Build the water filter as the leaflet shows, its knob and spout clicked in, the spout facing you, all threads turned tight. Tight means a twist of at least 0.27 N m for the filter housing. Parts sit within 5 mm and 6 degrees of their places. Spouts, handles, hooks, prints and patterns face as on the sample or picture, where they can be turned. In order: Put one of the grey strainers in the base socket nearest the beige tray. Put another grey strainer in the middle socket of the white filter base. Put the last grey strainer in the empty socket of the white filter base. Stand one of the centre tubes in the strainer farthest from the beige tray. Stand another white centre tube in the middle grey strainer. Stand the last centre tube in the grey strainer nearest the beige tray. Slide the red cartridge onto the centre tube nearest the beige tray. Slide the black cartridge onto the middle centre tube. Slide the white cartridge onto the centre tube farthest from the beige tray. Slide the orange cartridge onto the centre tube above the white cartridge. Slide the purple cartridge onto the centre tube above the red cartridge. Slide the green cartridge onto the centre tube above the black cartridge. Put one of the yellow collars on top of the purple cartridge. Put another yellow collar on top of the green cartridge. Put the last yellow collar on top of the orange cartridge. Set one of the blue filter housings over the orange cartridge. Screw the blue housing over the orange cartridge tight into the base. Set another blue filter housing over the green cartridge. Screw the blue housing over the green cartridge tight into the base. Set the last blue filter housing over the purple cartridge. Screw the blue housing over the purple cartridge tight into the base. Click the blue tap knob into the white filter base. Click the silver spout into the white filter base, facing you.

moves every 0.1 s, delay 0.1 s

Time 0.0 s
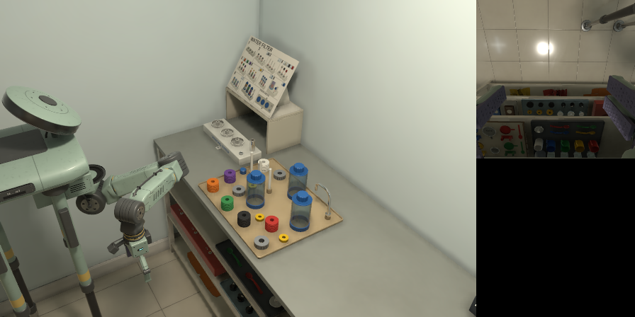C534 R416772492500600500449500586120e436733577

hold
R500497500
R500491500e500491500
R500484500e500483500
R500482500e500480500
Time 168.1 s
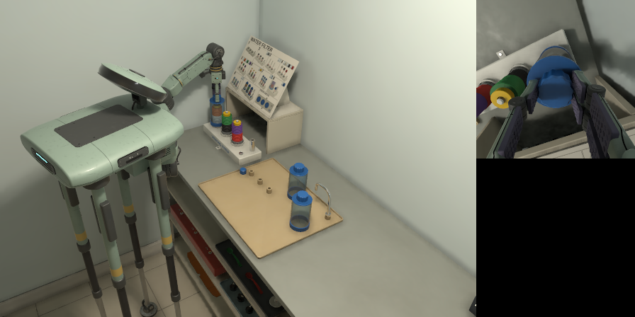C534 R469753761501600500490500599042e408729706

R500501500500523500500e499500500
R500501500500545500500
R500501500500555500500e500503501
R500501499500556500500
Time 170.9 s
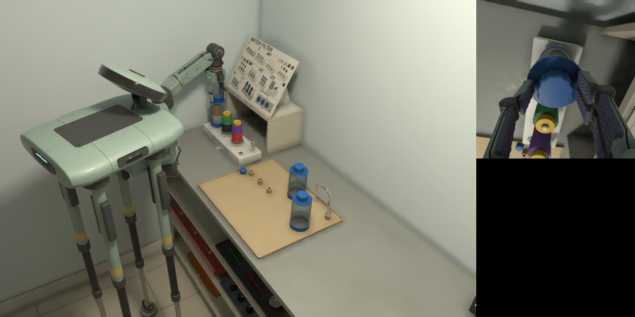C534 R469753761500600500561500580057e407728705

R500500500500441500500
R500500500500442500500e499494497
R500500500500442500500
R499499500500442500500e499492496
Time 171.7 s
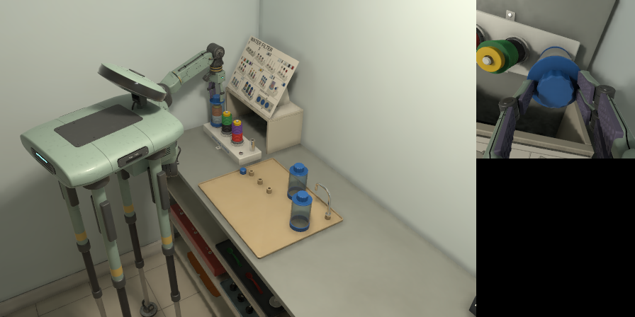C534 R468753761500600500414499552057e407723703

R501500500500442500500e501492496
R500500500500442500500
R500499500500442500500
R500500500500443500500e501493496
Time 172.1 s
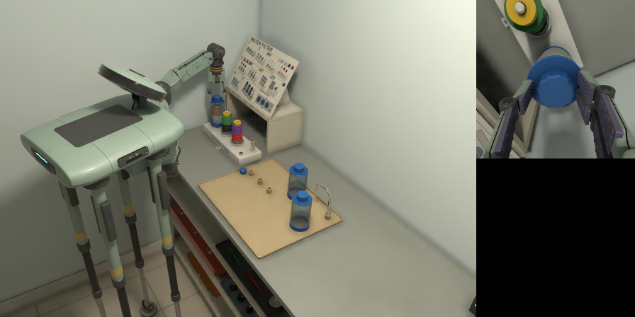C534 R468753761499600500404499471057e407720701

R500500500500442500500
R500500500500441500500
R500500500500442500500e499500499
R500500500500443500500
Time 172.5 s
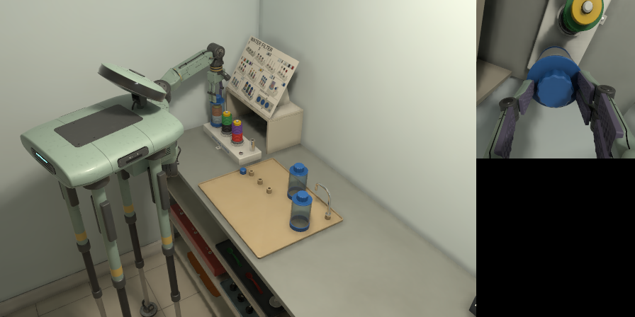C534 R468753761500600499457499410057e408718700

R500500500500447500500
R500500500500454500473
R500501500500473500500
R500501500500493500500e500496498
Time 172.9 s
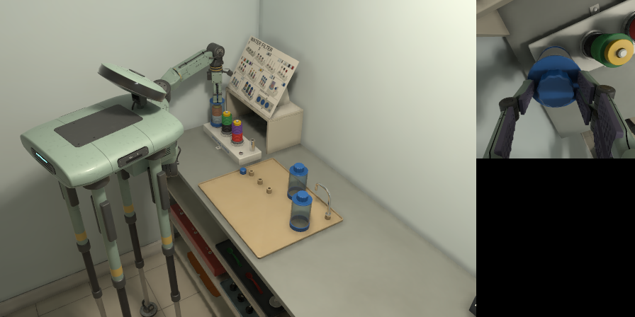C534 R469753761500600499526499403054e408717700

R500501500500521500500
R500500500500544500500
R500500500500555500500e499507503
R500500500500557500500
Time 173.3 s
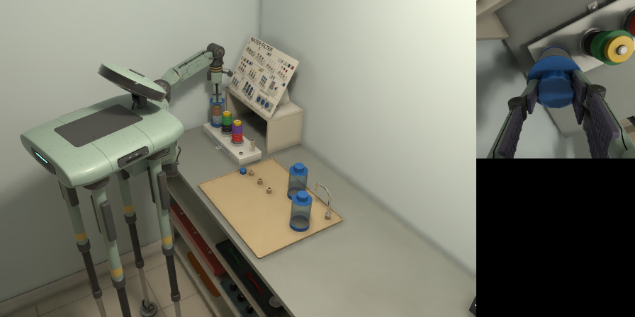C534 R469753761500600499489499401043e408719701

R500500500500557500500
R500500500500558500500e498507503
R500500500500557500500
R500500500500557500500
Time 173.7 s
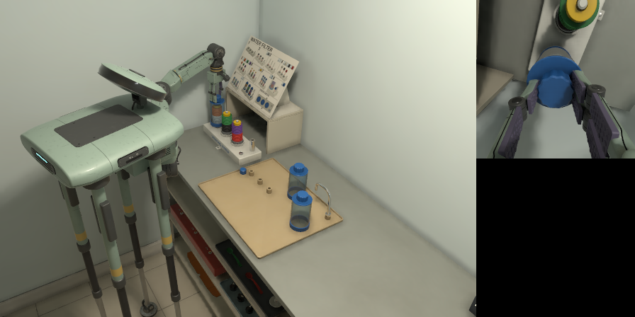C534 R469753761499600500420499440042e407722702

R500500500500558500500e498507502
R500500500500558500500
R500500500500557500500e499505502
R500500500500558500500
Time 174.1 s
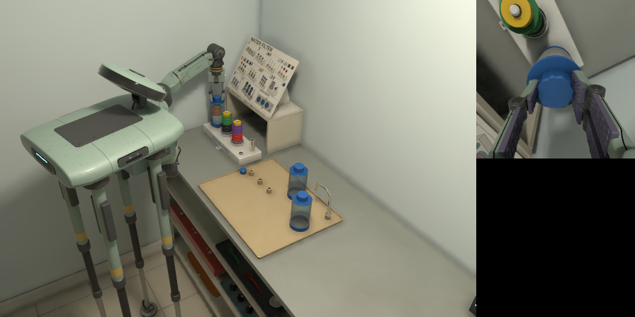C534 R469754761499600501402499518042e407725704

R500500500500558500500e499505502
R500500500500557500500
R500500500500558500500e500505502
R500500500499557500500
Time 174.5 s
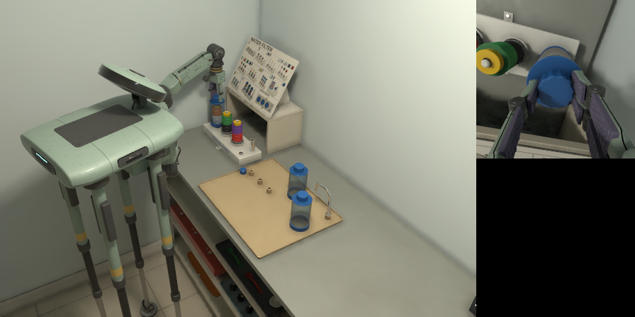C534 R469754761500600501446499584042e407727705

R500500500500558500500e500504502
R500500500500558500500
R500500500500558500500e501504502
R500500500500558500500
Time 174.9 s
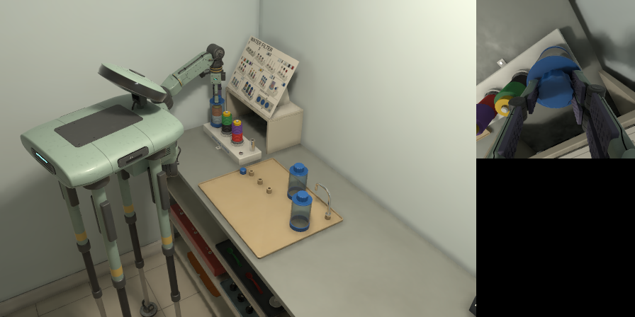C534 R469754761500600501535499594042e407729706

R500500500500557500500e501503502
R500500500500557500500
R500500500500558500500e502502502
R500500500500558500500
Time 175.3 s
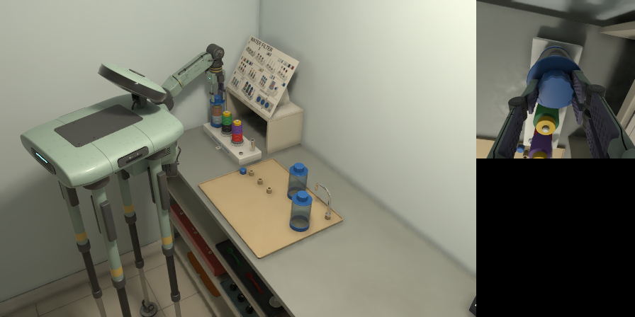C534 R469754761501600500588499547042e407731706

R500500500500557500500e501495499
R500500500500558500500e499493497
R500500500500557500500
R500500500500554501500
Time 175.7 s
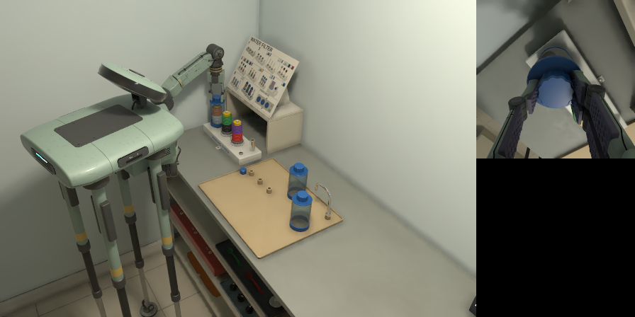C534 R469754761501600500595499468042e407730706

R500500500500534501500e502501501
R500500500500514500500
hold
hold
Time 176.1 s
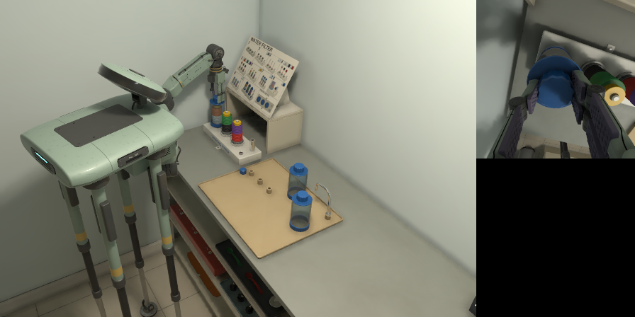C534 R469754761501600500574499432042e407731706

R500499500500500501515
R500498500500496501500
R500499500500476500500
R500500500500455500500e498497498
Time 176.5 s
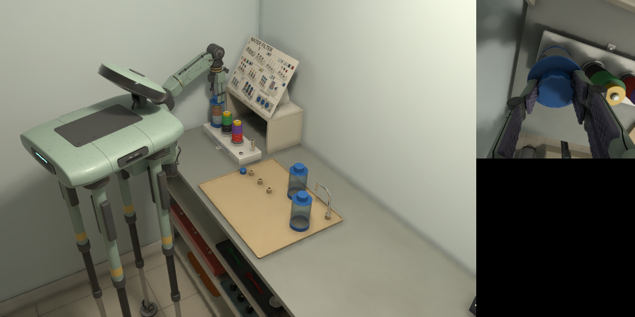C534 R469754761500600500582500442056e408730706

R500500500500444500500
R500499500500442500500e498494497
R500500500500442500500
R499500500500442500500e498494497
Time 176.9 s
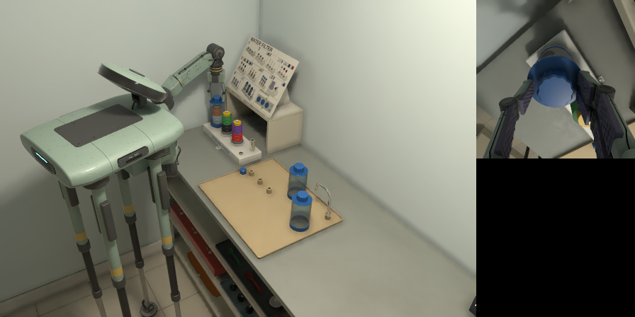C534 R469754761500600500598500520057e407729705

R500500500500442500500
R500500500500441500500e498494497
R500500500500441500500
R500500500500442500500e499493497
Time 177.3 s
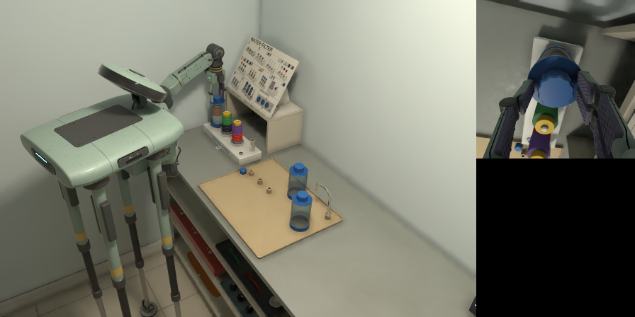C534 R468754761500600500551500586057e407726704

R500500500500441500500
R500500500500441500500e500493496
R500500500500442500500
R500500500500442500500e500492496
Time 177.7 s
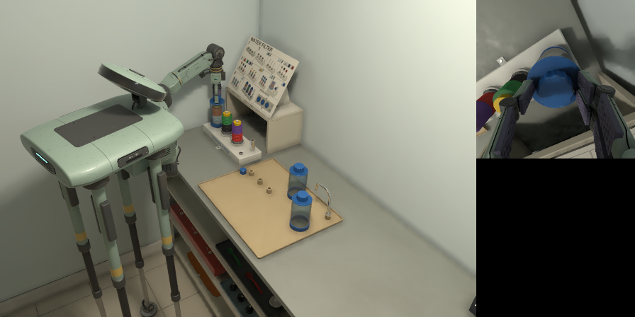C534 R468754761500600500480500598057e407724703

R501500500500442500500
R500500500500442500500
R500500500500442500500e500492495
R500500500500442500500
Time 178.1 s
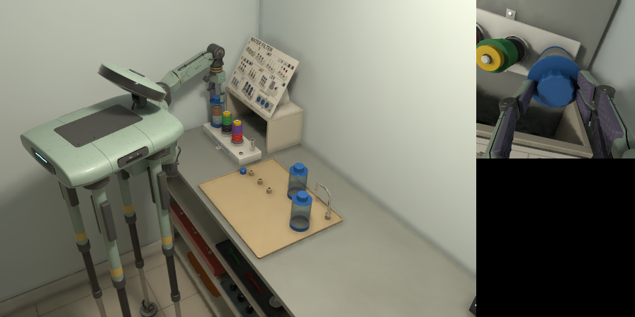C534 R469754761500600500414500551057e407721702

R500499500500441500500
R500500500500441500500
R500500500500442500500
R500500500500443500500
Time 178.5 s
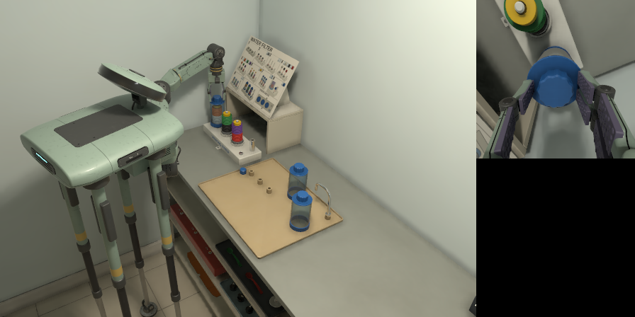C534 R469754761499600500405499470057e407719701

R500500500500442500500
R500500500500441500500e499502501
R500499500501441500500
R500500500500443500500
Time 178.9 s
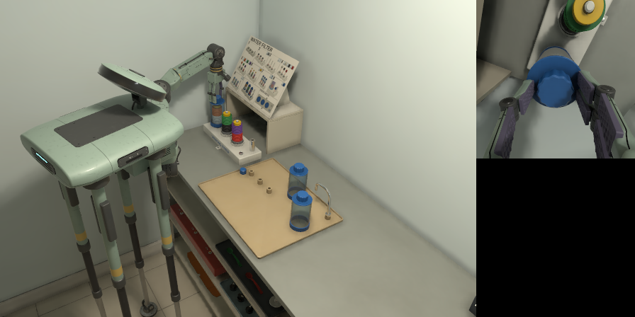C534 R469754761500600499457499410057e407719701

R500500500500446500500e501493496
R500500500500455500473
R500500500500471500500
R500501500500493500500
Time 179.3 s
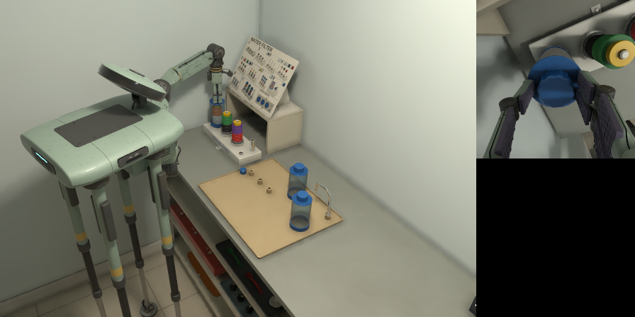C534 R469754761500600499527499404055e408717700

R500501500500521500500
R500501500500545500500e499505503
R500501500500556500500
R500501500500557500500
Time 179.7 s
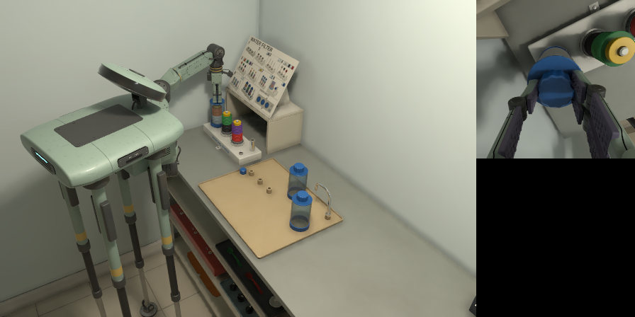C534 R469754761500600500489500401042e407719701

R500501500500557500500e499507503
R500501500500558500500
R500501500500557500500
R500501500500559500500e498507503
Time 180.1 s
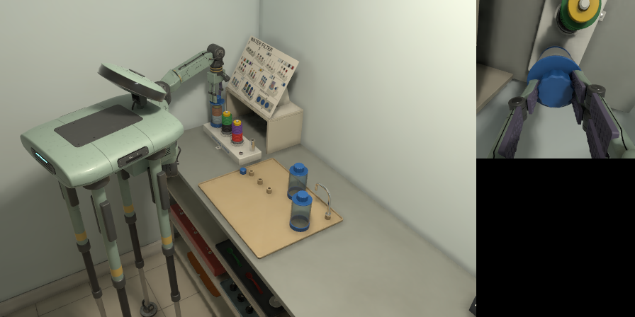C534 R469754761499600500421500439042e407722702

R500501500500558500500
R500501500500557500500e499506503
R500501500500558500500
R500501500500558500500e499506503
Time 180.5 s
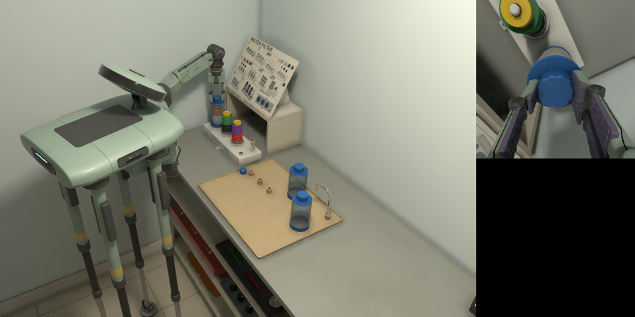C534 R469754761500600501402500518042e407725704

R500501500500557500500
R500501500500558500500e499505502
R500501500500557500500
R500501500500558500500e500505502
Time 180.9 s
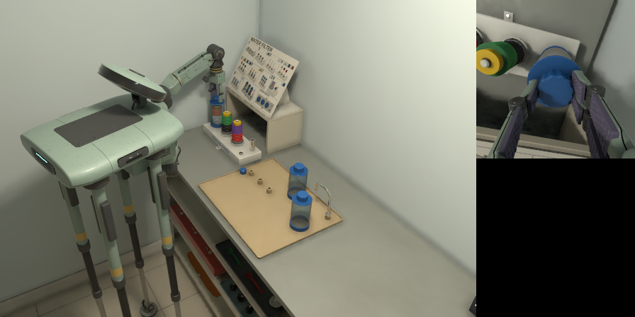C534 R469754761500600501446499584042e406727705

R500501500500557500500
R500501500500557500500e501504502
R500501500500558500500
R500501500500558500500
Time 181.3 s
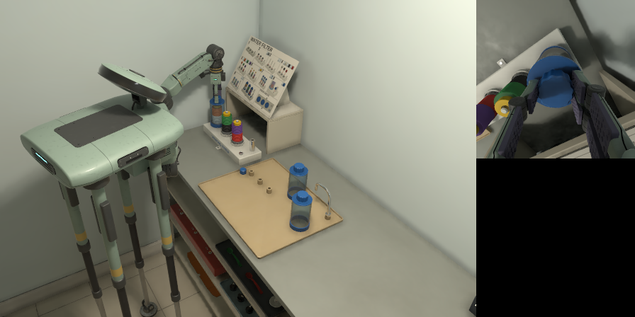C534 R469754761501600500525499597042e407729706

R500501500500558500500e501504502
R500501500500558500500
R500501500500557500500e500503501
R500501500500558500500
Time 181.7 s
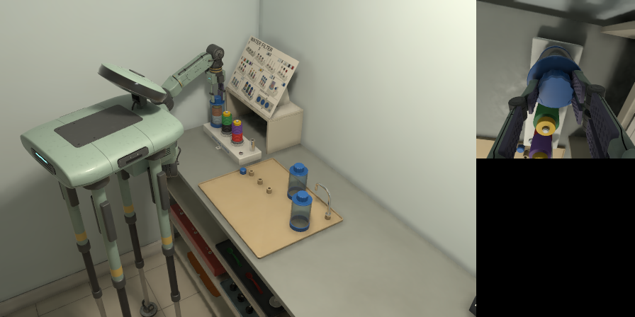C534 R469754761501600500588499547042e407731706

R500501500500557500500e499495498
R500501500500557500500
R500501500500558500500e500498499
R500501500500554500500
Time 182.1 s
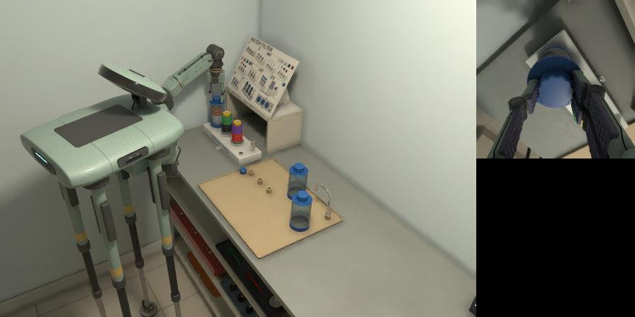C534 R469755761500600500595499468042e407731706

R500500500500535500500
R500500500500514500500
hold
hold
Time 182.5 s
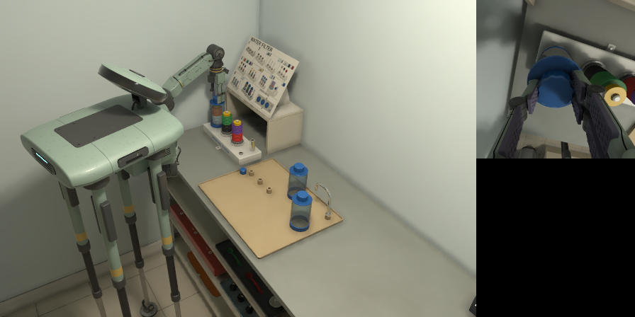C534 R469755761500600499573499432042e408731706

R500500500500500500515
R500499500500496500500
R500499500500477500500e499496499
R500499500500456500500
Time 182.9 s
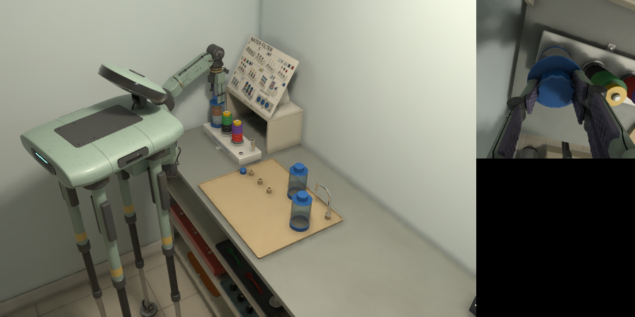C534 R469754761500600499577499436052e408731706

R500500500500445500500e498495498
R500501500500443500500
R500500500500443500500e498494497
R500500500500442500500
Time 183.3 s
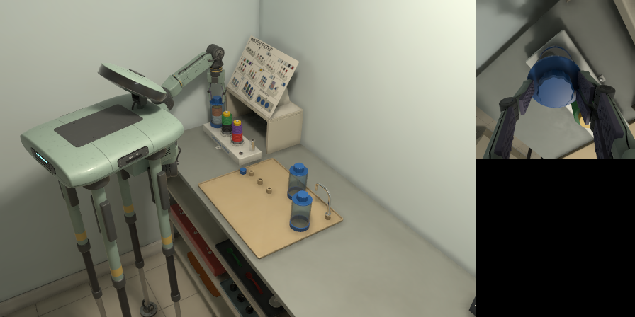C534 R469755761501600500600499507057e407729705

R500499500500443500500e498494497
R500500500500443500500
R500500500500443500500e499494497
R500500500500443500500
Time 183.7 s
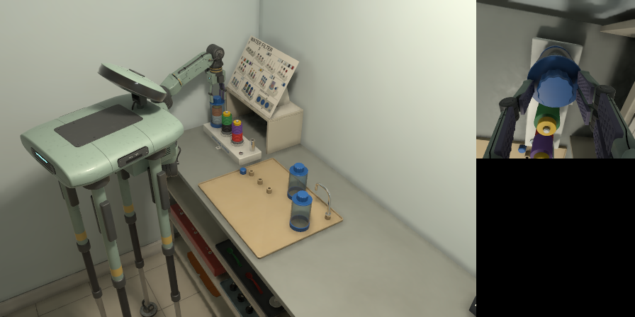C534 R469754761500600500564500577057e406727705

R500500500500442500500e499493496
R500500500500443500500
R500500500500443500500e500493497
R500499500500444500500
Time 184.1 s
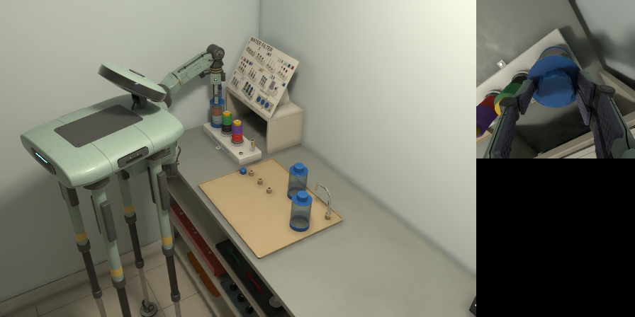C534 R469755761500600500487500599057e406724703

R500499500500442500500e500492496
R500500500500442500500
R500500500500444500500e500492495
R500500500500443500500
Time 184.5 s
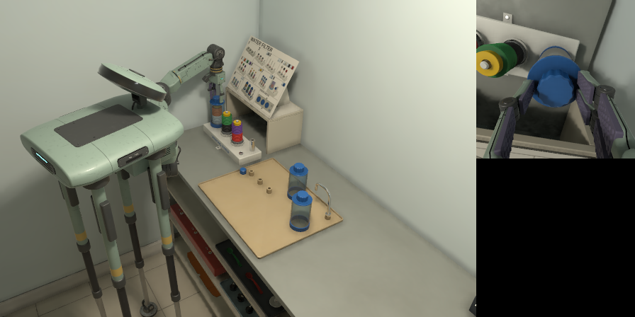C534 R469754761499600500418499557057e407721702

R500500500500443500500e501492495
R500500500500443500500
R500500500500442500500e499500499
R500500500500442500500
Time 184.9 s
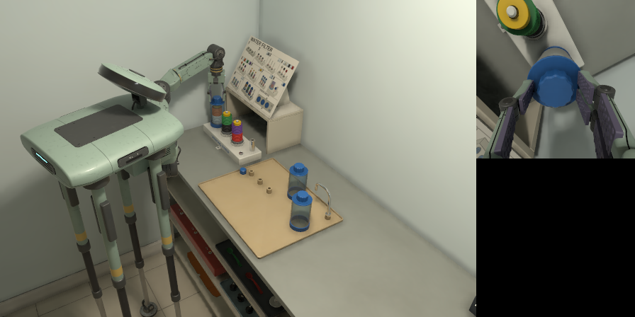C534 R468754761499600500402499480057e407719701

R500500500500443500500
R500500500500443500500
R500500500500447500500e499501500
R500500500500455500473
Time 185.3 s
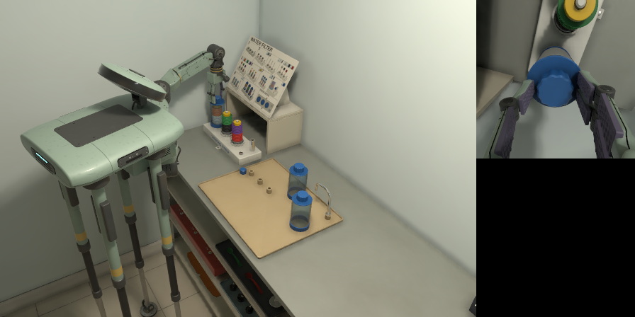C534 R468754761499600499447499415057e407719701

R500501500500472500500
R500501500500493500500
R500501500500520500500
R500501500500541500500e499505502
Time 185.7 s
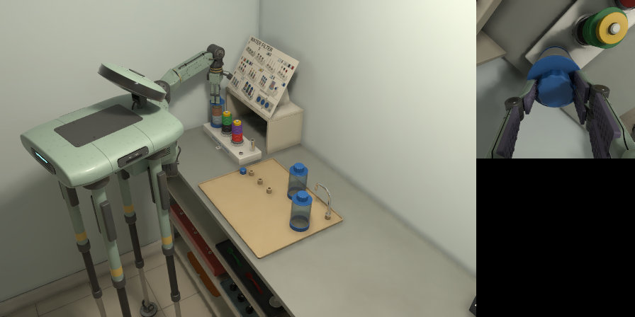C534 R469755761500600499473499404043e407720701

R500501500500553500500
R500501500500556500500
R500501499500555500500e498506503
R500501499500555500500
